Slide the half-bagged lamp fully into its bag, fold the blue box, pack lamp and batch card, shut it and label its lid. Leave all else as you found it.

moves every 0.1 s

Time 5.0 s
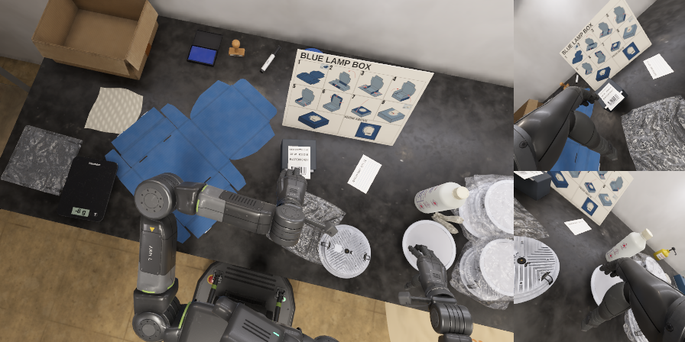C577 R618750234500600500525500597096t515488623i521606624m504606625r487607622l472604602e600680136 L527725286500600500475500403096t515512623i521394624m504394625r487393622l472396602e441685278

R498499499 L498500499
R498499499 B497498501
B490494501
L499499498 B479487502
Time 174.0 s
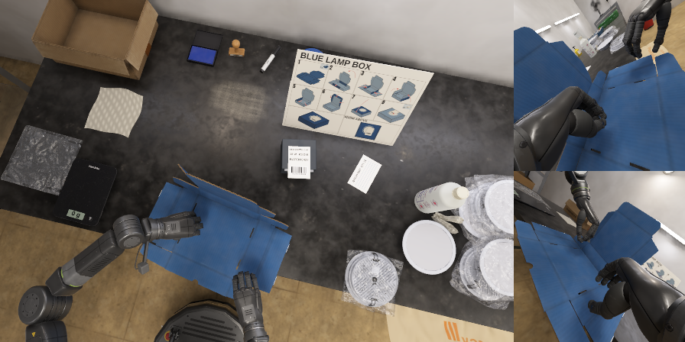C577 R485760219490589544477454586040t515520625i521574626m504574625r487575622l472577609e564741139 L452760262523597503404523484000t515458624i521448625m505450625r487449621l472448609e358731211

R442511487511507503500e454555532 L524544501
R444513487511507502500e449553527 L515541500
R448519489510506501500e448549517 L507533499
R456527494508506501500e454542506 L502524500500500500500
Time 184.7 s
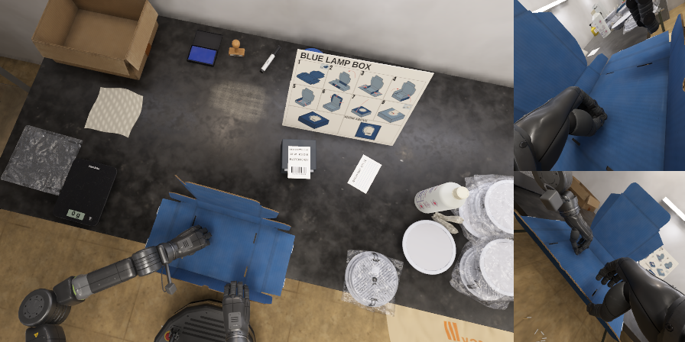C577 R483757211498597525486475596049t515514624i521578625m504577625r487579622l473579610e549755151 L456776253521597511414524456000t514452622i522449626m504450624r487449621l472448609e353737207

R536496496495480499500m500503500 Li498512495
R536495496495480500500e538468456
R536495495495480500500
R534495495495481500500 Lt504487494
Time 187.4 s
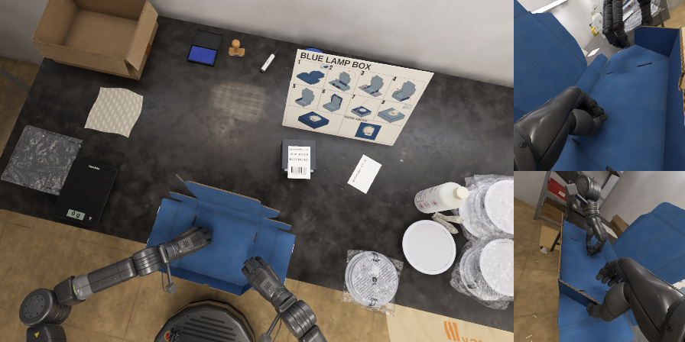C577 R497762229481597517429474565051t515513624i521579625m504579625r487580622l473581609e561746140 L456776253521597511414524456000t513452622i522449626m504450624r487449621l472448609e353737207

R472493525503483503500
R467497518503483503500t499502500
R464499511503483504500
R462500504503484504500
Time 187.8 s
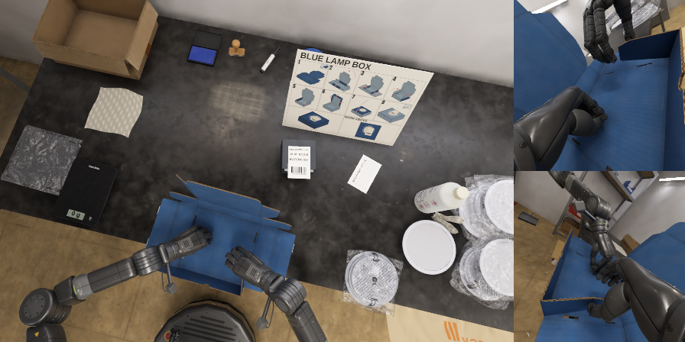C577 R484761235472595515417468546050t515514624i521579625m504579625r487580622l473581609e552748153 L456776253521597511414524456000t513452622i522449626m504450624r487449621l472448609e353737207

R463502497502484504500
R464503491502484504500
R469504488502486504500
R490501495501496501500
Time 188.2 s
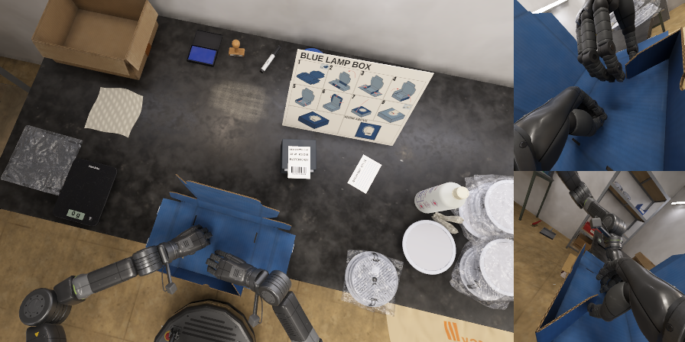C577 R471762232465593511411463528050t514514624i521579625m504579625r487580622l473581609e545752159 L456776253522597511414524456000t513452622i522449626m504450624r487449621l472448609e353737207

R512497505499506499500
R528494510499513497500t501501500
R531496507498514497500t501500500
R532497502498514497500t501499500
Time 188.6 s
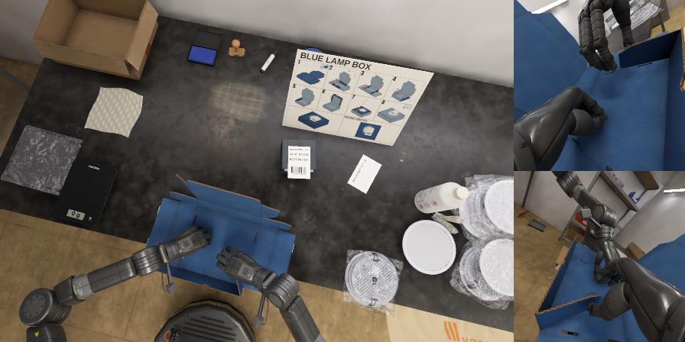C577 R481761235471594514416467542049t515515624i521579625m504579625r487580622l473581609e549750157 L456776253522597511414524456000t513452622i522449626m504450624r487449621l472448609e353737207

R532498499498514497500e519490482
R531499494498514496500
R528497491498513496500
R518482492499509498500
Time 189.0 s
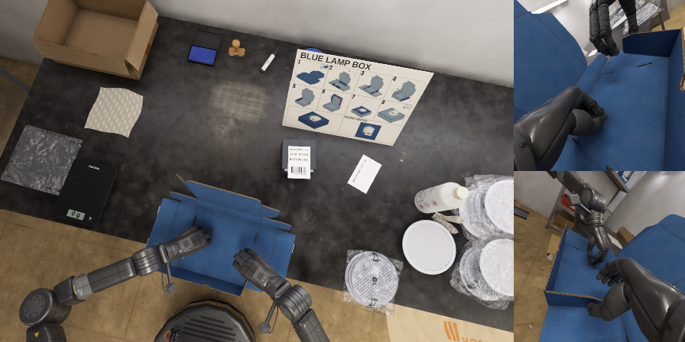C577 R493760233478596517423472558050t515514624i521579625m504579625r487580622l473581609e556747149 L456776253522597511414524456000t513452622i522449626m504450624r487449621l472448609e353737207

R508464497
R501453500
R502455502
R518474509499502499500
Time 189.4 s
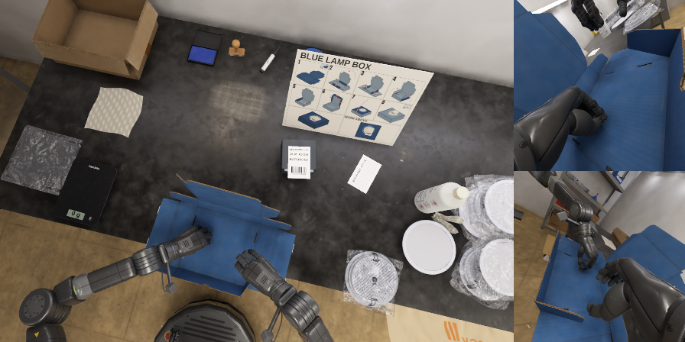C577 R495744233478596517424472559050t515514624i521579625m504579625r487580622l473581609e558740152 L456776253522597511414524456000t513452622i522449626m504450624r487449621l472448609e353737207

R537495517499504499500
R549510523499505500500
R551513524500505500500 L498509498499500502500
R551513524500505499500
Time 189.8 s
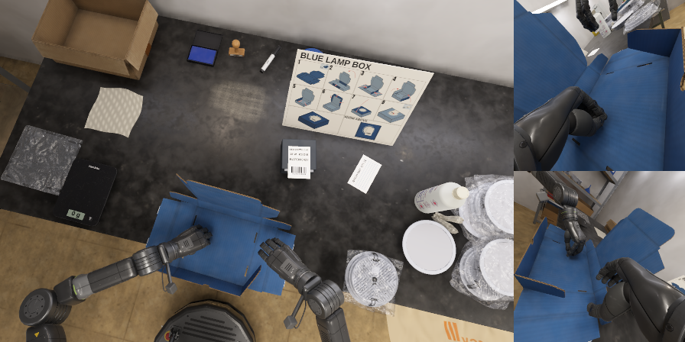C577 R513747242480596518428473564050t515514624i521579625m504579625r487580622l473581609e559738152 L456776253521597511414524456000t513452622i522449626m504450624r487449621l472448609e353737207

R549512525500505499500
R545511530500505499500
R539512536500504499500
R527514544
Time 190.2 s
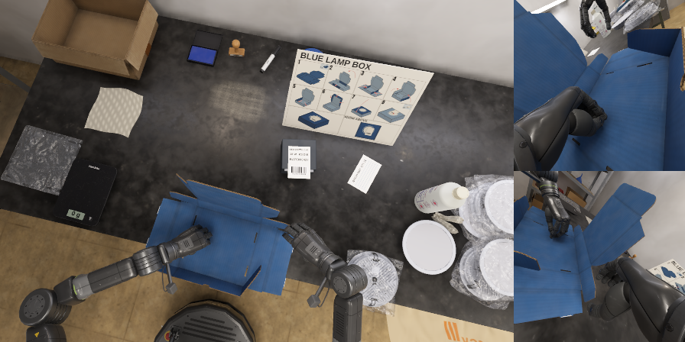C577 R531752255481596518432474568050t515514624i521579625m504579625r487580622l473581609e556737157 L456776253521597511414524456000t513452622i522449626m504450624r487449621l472448609e353736207

R514518547
R502530538
R495541524
R493544511
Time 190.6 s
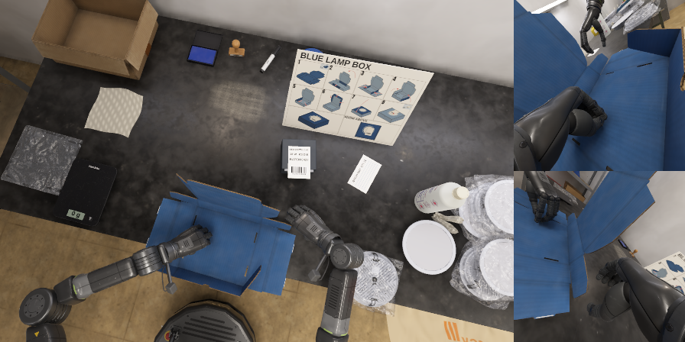C577 R532765268481597518432474569050t515514624i521579625m504579625r487580622l473581609e545734170 L456776253521597511414524456000t513452622i522449626m504450624r487449621l472448609e353736207

R493535503
R494516488e510516483
R493500473e524516469
R491490464
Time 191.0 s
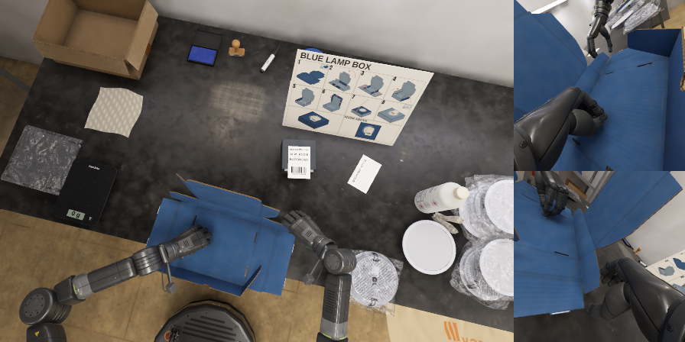C577 R530771262482597519432474569050t515514624i521579625m504579625r487580622l473581609e547741165 L456776253521597511414524456000t513452622i522449626m504450624r487449621l472448609e353737207

R486490463
R480492468
R474494472
R469495478
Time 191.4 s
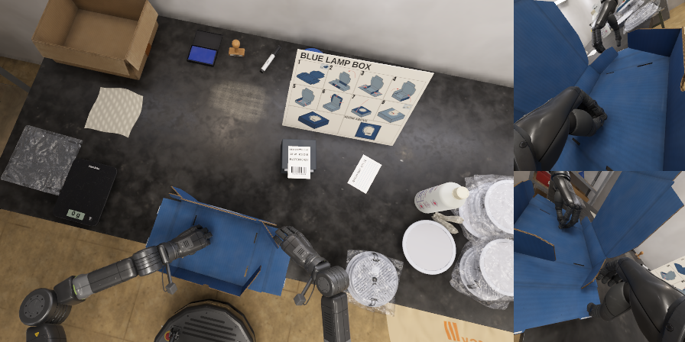C577 R523768251482597519432474569050t515514624i521579625m504579625r487580622l473581609e555745153 L456776253521597511414524456000t513452622i522449626m504450624r487449621l472448609e353737207

R466497483
R463498489
R462499494
R462500502
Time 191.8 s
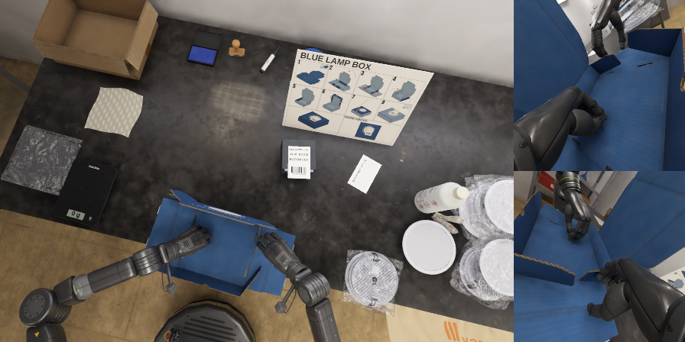C577 R508768246482597519432474569050t515514624i521579625m504579625r487580622l473581609e555747150 L456776253521597511414524456000t513452622i522449626m504450624r487449621l472448609e353737207

R462500509
R464500516500500500500
R471501517
R491500506
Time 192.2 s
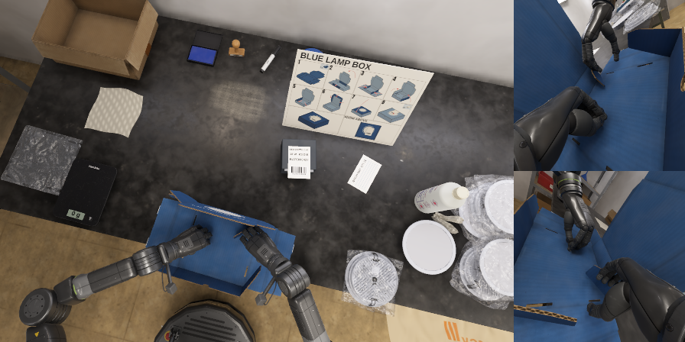C577 R496768251482597518432474569050t515514624i521579625m504579625r487580622l473581609e549749158 L456776253521597511414524456000t513452622i522449626m504450624r487449621l472448609e353737207

R514498491
R530497483e519495479
R533498484
R534498490
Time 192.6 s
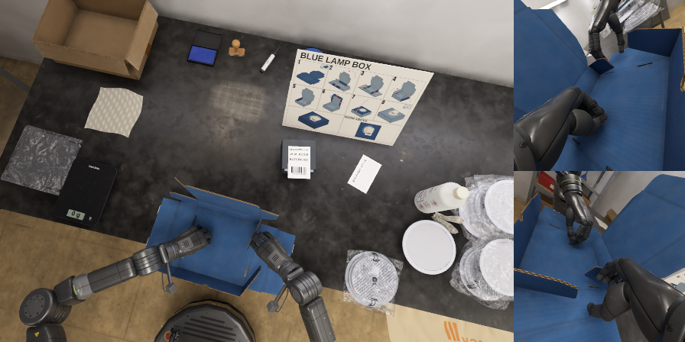C577 R506768246482597519432474569050t515514624i521579625m504579625r487580622l473581609e554747152 L456776253521597511414524456000t513452622i522449626m504450624r487449621l472448609e353737207

R533496494
R527482492
R519466486
R515455483
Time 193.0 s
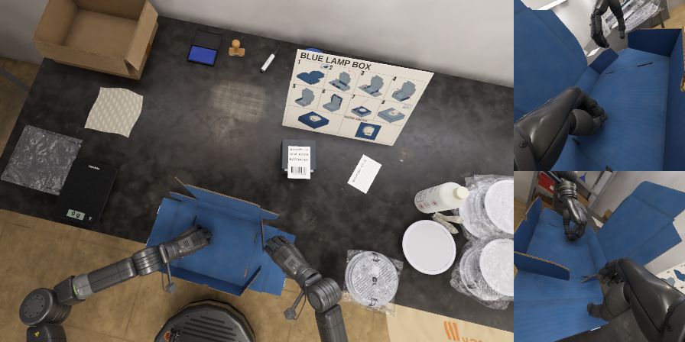C577 R516759242482596519432474569050t515514624i521579625m504579625r487580622l473581609e559744148 L456776253521597511414524456000t513452622i522449626m504450624r487449621l472448609e353737207

R513457483
R508472489
R503488495
hold
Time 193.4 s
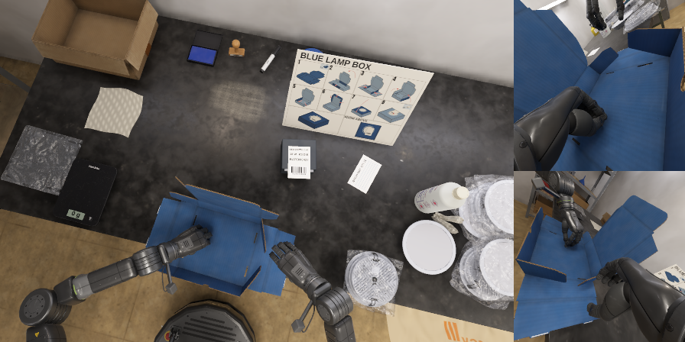C577 R519750239482597519432474569050t515514624i521579625m504579625r487580622l473581609e562739146 L456776253521597511414524456000t513452622i522449626m504450624r487449621l472448609e353737207

R499499500
hold
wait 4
R500502483505504504500
R501506465510508507500
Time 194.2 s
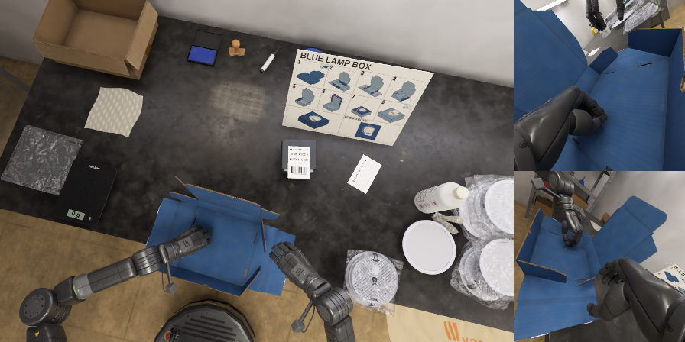C577 R519750237481596521434472569050t515514624i521579625m504579625r487580622l473581609e563740143 L456776253521597511414524456000t513452622i522449626m504450624r487449621l472448609e353737207

R503509453512510509500e522500423
R502508453512510509500e519487422
R501508458511509509500e516474428
R500508461511508508500e513459436
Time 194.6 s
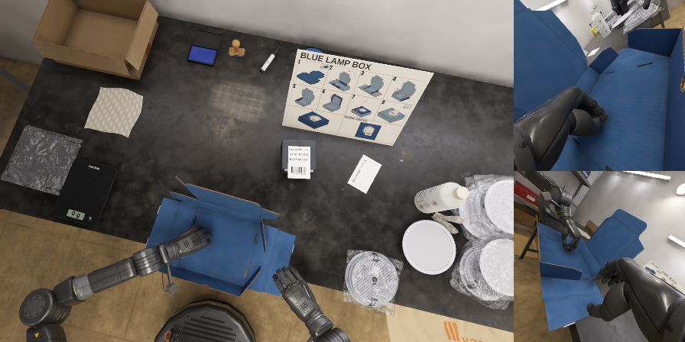C577 R520753220473588539448453571050t515514624i521579625m504579625r487580622l473581609e571736113 L456776253521597511414524456000t513452622i522449626m504450624r487449621l472448609e353737207

R500508469509507507500e508456453
R500508479506505505500
R499509485504503503500
R500509488503503502500
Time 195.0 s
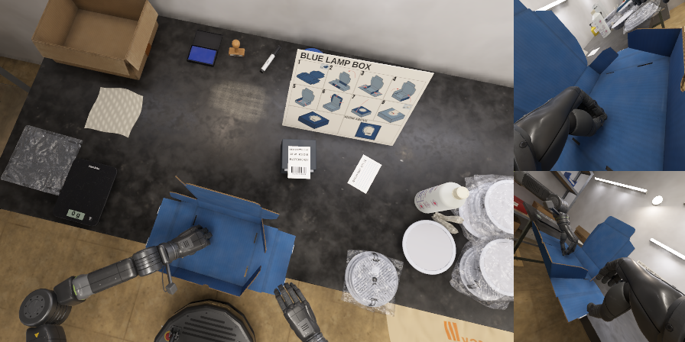C577 R520756210470582550457442569050t515514624i521579625m504579625r487580622l473581609e573722099 L456776253521597511414524456000t513452622i522449626m504450624r487449621l472448609e353737207

R498509489503503503500
R499513489503503503500e496509486
R501527492e493527488
R501540498e491539494
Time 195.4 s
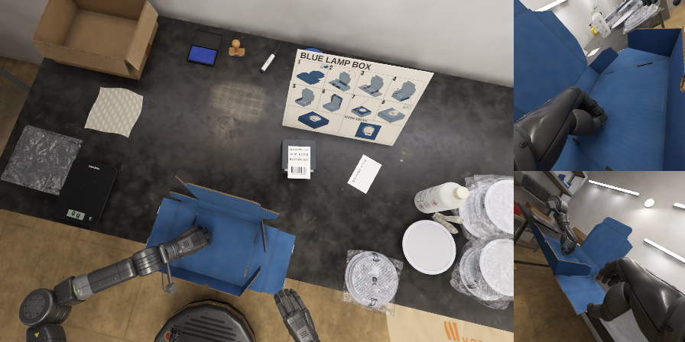C577 R520760207470579554462438569050t515514624i521579625m504579625r487580622l473581609e572724094 L456776253521597511414524456000t513452622i522449626m504450624r487449621l472448609e353737207

R495538509e493538507
R489529517e496529519
R487518522e499518525
R488511520e500511524
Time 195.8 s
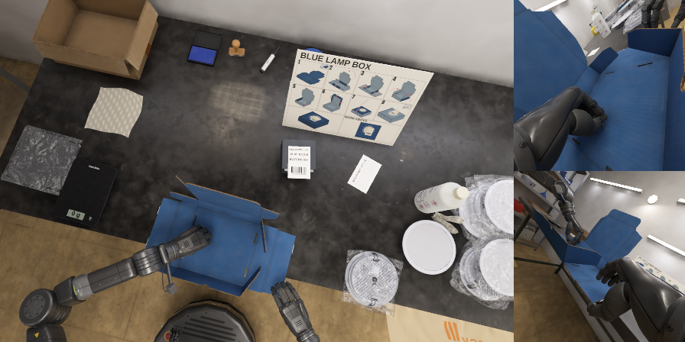C577 R518775212470578554462438568050t515514624i521579625m504579625r487580622l473581609e570737099 L456776253521597511414524456000t513452622i522449626m504450624r487449621l472448609e353737207

R492498517e502501519
R498480512500498500500e503494512
R503470514500494499500e501500511
R506470522500490499500t499502500e496516519
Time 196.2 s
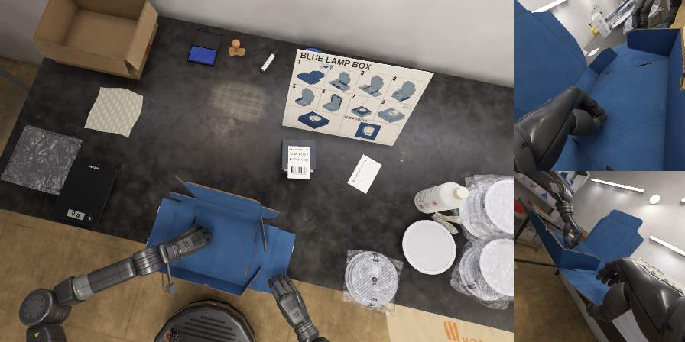C577 R516770217468579553459438567051t516513624i521579625m504579625r487580622l473581609e570737105 L456776253521597511414524456000t513452622i522449626m504450624r487449621l472448609e353736207

R506475531500488500500e491527532
R504478536500488501500t499503500e489526541
R501479536500489500500
R497479535500491500500
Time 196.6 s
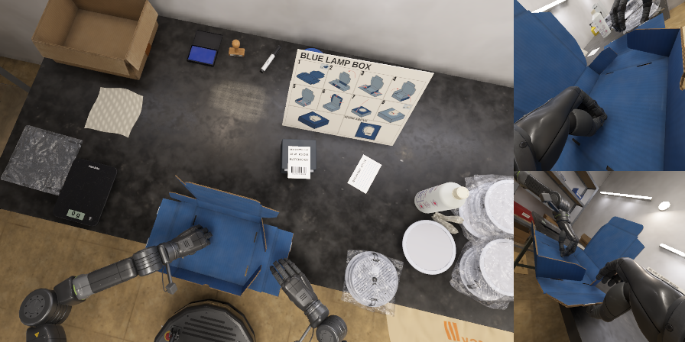C577 R518761230460579547449438560052t515512624i521579625m504579625r487580622l473581609e566746120 L456776253521597511414524456000t513452622i522449626m504450624r487449621l472448609e353737207

R491477531499492499500t500504500
R482476524498492497500
R474475517496492495500t500505500
R468477512495491494500
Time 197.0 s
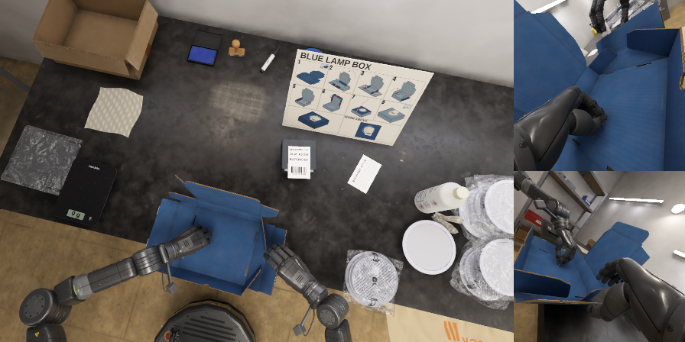C577 R512753240458581540440442555051t515513624i521579625m504579625r487580622l473581609e563746136 L456776253521597511414524456000t513452622i522449626m504450624r487449621l472448609e353737207

R464479511494491493500t500505500
R462483511494491492500
R460488511493491491500
R460493511493490490500t500504500e482483541
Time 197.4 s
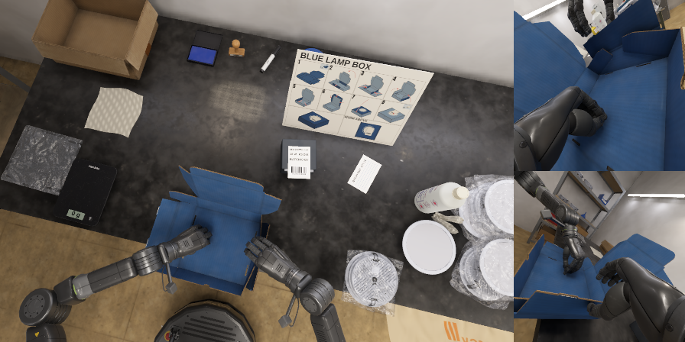C577 R498746243462589527428454551050t515514625i521579625m504579625r487580622l473581609e558740152 L456776253521597511414524455000t513452622i522449626m504450624r487449621l472448609e353737207

R469496508495490492500
R491497501498492496500
R512498494501496502500
R525498491504501506500
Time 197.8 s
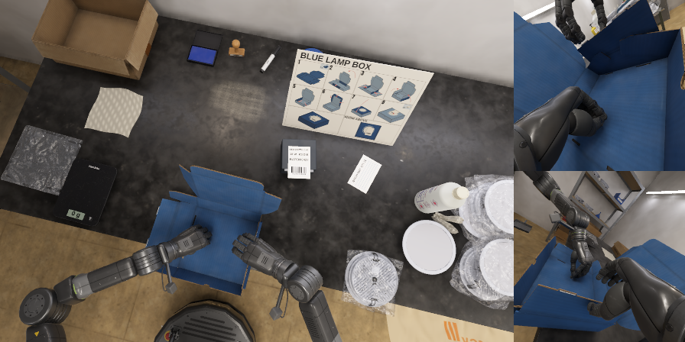C577 R493745244466592519420461545048t514516625i521579625m504579625r487580622l473581609e555737159 L456776253521597511414524456000t513452622i522449626m504450624r487449621l472448609e353737207

R528500490505503509500
R530503490506504510500t501501499
R529505491506504509500
R528506491506504509500
